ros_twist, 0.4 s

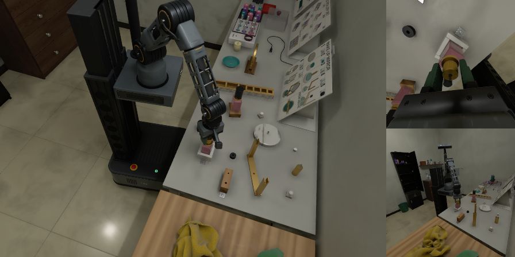R 378 -292 895, 0 0 -100, -83 -56 0, 38. Base. Camera 366 -922 1777, -6 60 -80, 99 16 5

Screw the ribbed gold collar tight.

twist: {linear: {x: 0.000, y: 0.001, z: -0.001}, angular: {x: 0.00, y: -0.01, z: 0.01}}
gripper: {position: 0.000}
cmd_vel: {linear: {x: 0.000, y: 0.000}, angular: {z: 0.000}}
